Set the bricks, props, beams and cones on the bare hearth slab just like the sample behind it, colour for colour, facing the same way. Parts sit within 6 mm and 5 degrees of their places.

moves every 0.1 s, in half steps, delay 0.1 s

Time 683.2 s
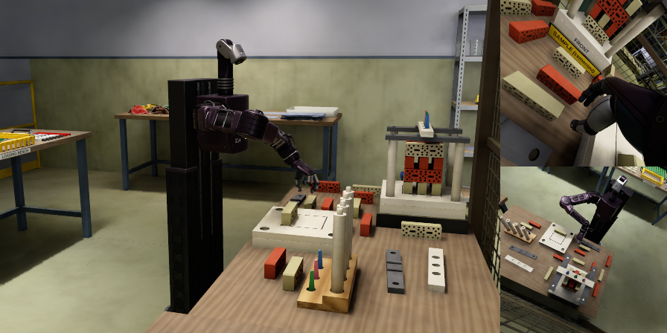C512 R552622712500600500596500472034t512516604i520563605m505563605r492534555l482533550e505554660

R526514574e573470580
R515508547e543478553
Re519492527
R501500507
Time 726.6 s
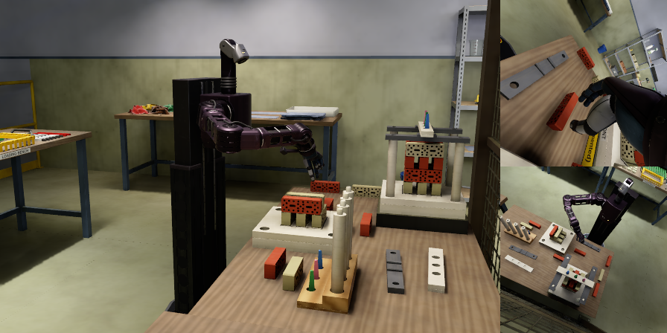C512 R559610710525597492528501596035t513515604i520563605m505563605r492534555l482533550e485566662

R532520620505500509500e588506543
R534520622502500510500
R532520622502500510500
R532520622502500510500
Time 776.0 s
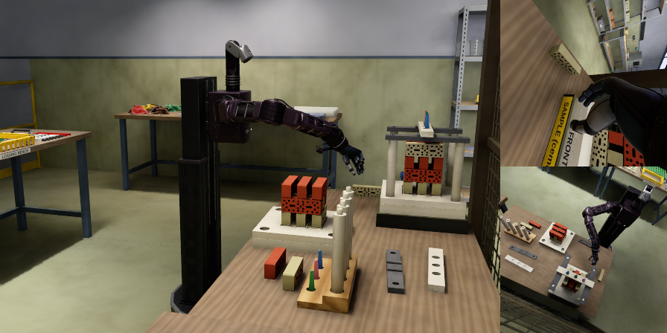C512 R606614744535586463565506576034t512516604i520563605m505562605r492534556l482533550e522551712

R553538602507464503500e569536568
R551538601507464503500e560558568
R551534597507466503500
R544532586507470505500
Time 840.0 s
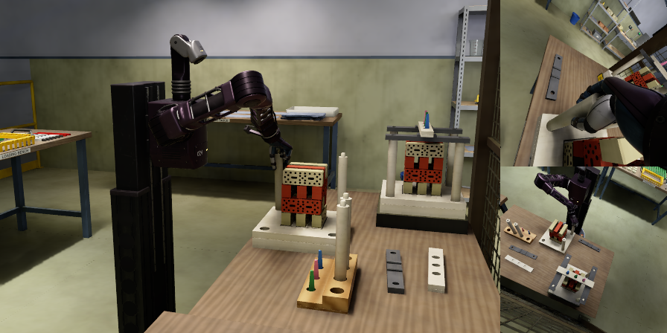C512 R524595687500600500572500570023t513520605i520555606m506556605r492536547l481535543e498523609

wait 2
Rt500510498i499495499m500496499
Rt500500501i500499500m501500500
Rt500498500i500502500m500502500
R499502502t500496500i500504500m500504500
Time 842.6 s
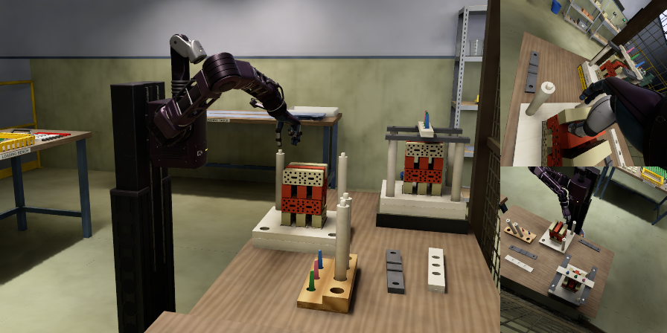C512 R531571665500600501584500555047t513510605i520569606m505569605r492534555l482533550e479512594

R534506388497530501500
R534508388500530500500
R534508388498530499500e463522463
R534506388498528499500e466520468
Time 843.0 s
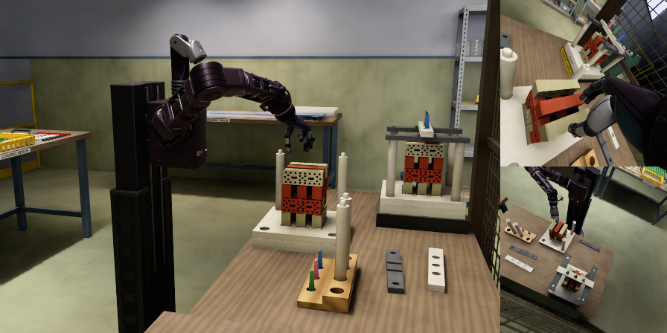C512 R537572642500600500593500538047t513510605i520569606m505569605r492534555l482533550e471517584

R533504390498528499500e470520472
R531506389498528499500e476524475
R532506388498530499500e482522480
R534506386498530499500e487520484
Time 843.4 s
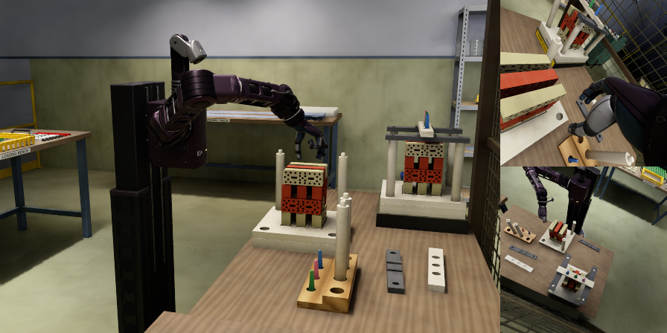C512 R544574621500600500598500520047t513510605i520569606m505569605r492534555l482533550e466522578

R534504388500528500500e494518489
R534506388500528500500
R533506390498528499500
R533506390498530499500
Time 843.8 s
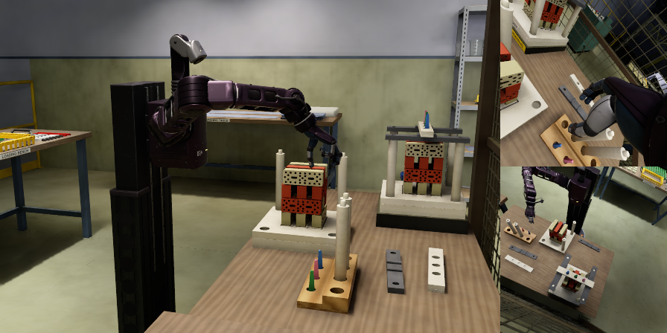C512 R551575598500600501600500500047t513510605i520569606m505569605r492534555l482533550e464526576

R533504390498530499500
R533506390498528499500e526514506
R528512406498524499500
R521524433498518499500
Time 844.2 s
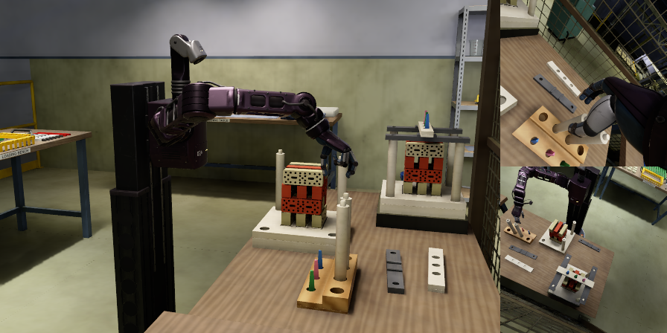C512 R557577576499600501598501481047t513510605i520569606m505569605r492534555l482533550e468529576

R514526462498512499500
hold
hold
hold
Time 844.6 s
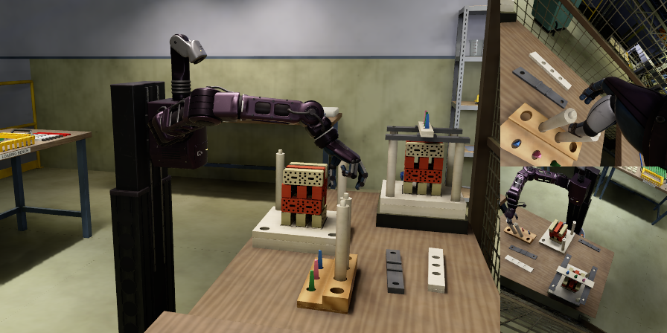C512 R561581566499600500596501472047t513510605i520569606m505569605r492534555l482533550e471532577

R498498504
hold
hold
R498518504
R498538504e499528491
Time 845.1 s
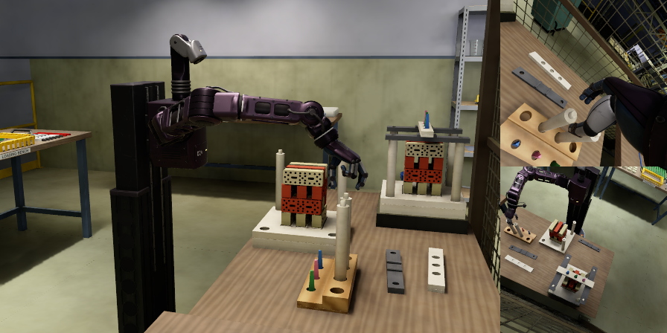C512 R561581566500600500596500472047t513510605i520569606m505569605r492534555l482533550e471532577

R499556502
R499564502
R499566502
R498564504
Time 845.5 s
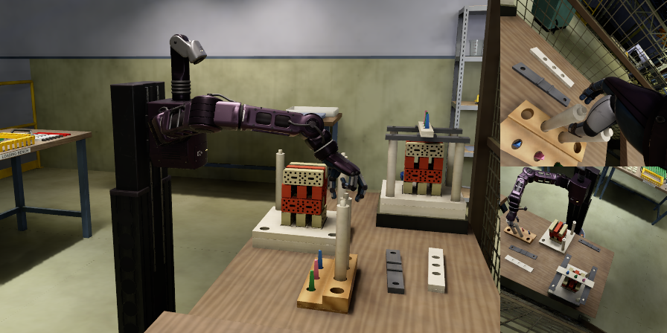C512 R561590566499600500596500472047t513510605i520569606m505569605r492534555l482533550e472538575

R499550502
R499534502
R499518502
hold
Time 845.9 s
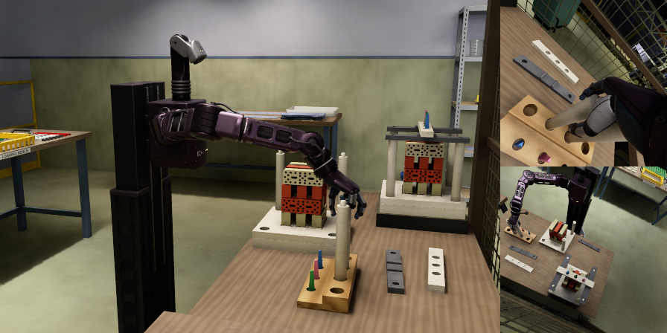C512 R561601566499600500596501472047t513510605i520569606m505569605r492534555l482533550e473542575

hold
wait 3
R498496504
hold
hold
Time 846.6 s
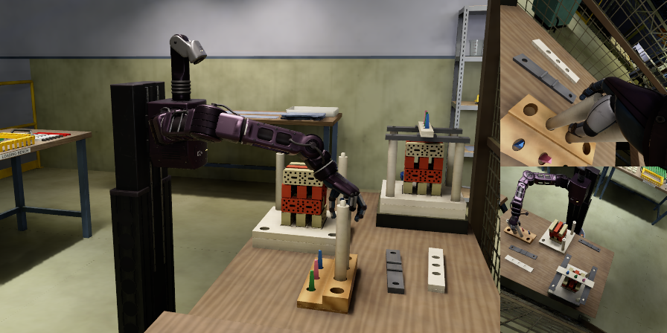C512 R561602566500600500596500472047t513510605i520569606m505569605r492534555l482533550e473543575

hold
R499498502t500505500i500495500m500495500
hold
Rt500505500i500495500m500495500
Rt500504500i500494500m500495500
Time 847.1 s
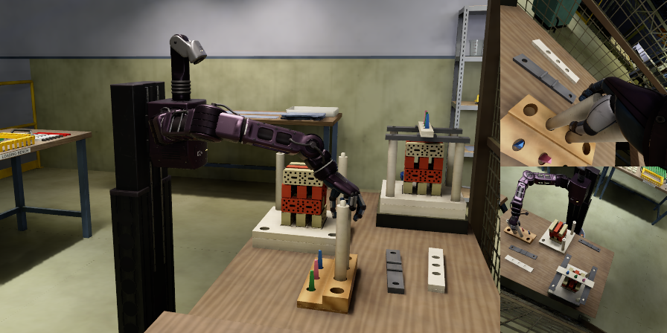C512 R561602566500600500596500472039t513514605i520565606m505565605r492534555l482533550e473543575

Rt500504500i500494500m500495500
Rt500504500i500494500m500495500
Rt500504500i500494500m500495500
Rt500505500i500494500m500495500
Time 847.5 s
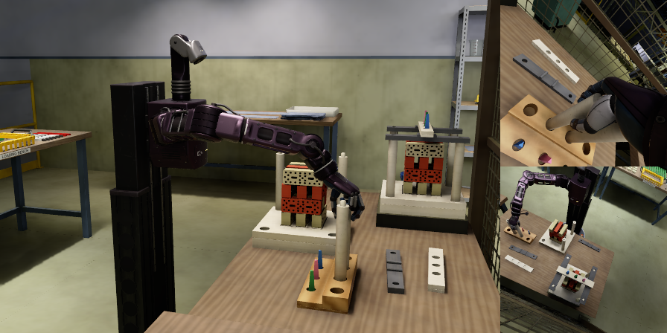C512 R561602566500600500596500472028t513518605i520558606m505559605r492534555l482533550e473543575

Rt499500500i500499500m500495500
Rt500504499i500496499m500499499
Rt501512497i499493498m500497498r500500498l501500499
Rt501519495i499490497m500494497l501500498
R498486504t501519495m500492497r500500497
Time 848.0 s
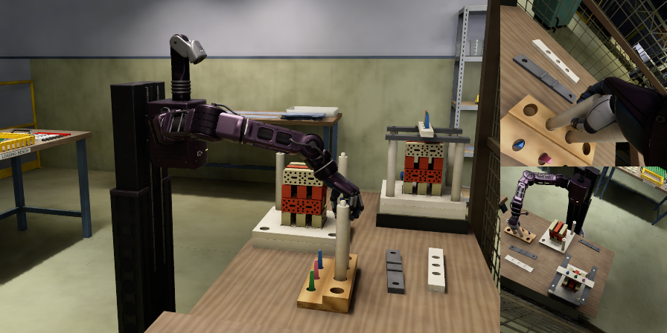C512 R561602566500600500596500472024t513519604i520555606m505556605r492534555l482533549e473543575

R498466504t501516496m500493498l501500498
R498442504t501514496r500500498l501500498e495472502
R498426504t502516496r500500498
R498424521500496500500t502518495i498490497m499492497r500500498l500500498
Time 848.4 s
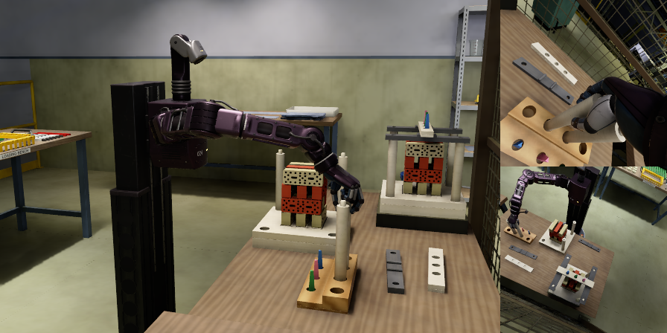C512 R561595566500600500596500472023t512520604i520555606m506556605r492533552l483533546e472541575

R497436549500488500500t502519495i498489497r500500498l500500498
R498454577500478500500r500500498
R497470596500474500500m500492497r500500498l500501499
R498482610500470500500e503482508
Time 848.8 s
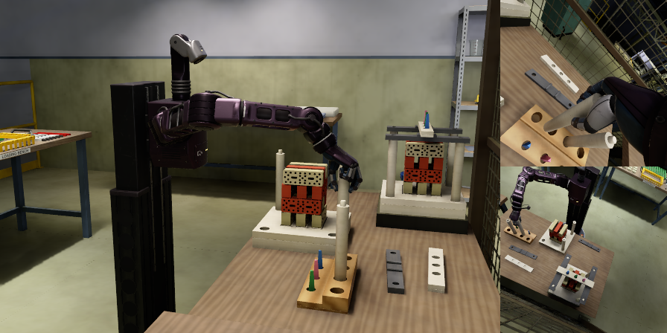C512 R561585576500600500598500482023t513520604i520555606m505556605r492533550l483533544e471535576

R497490616500468500500e508480512
R497494622500466500500r499501499l500501499
R495496621500468500500
R495498615500470500500
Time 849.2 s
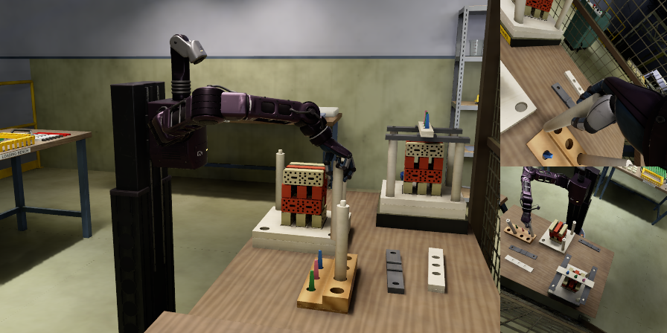C512 R560583598500600499600500503023t513520604i520555606m506556605r492534548l482534543e473532578

R496504604500472500500e525492519
R497508585502476501500t503519495r500501499e524498516
R497512564502482501500e522498516
R498512542500488500500
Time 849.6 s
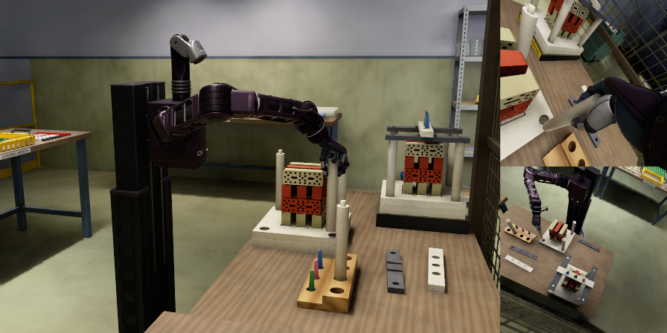C512 R560585616500600500598500520023t513520605i520555606m506556605r491535548l482535543e477530581

R498510525500494500500
hold
R498500506
hold
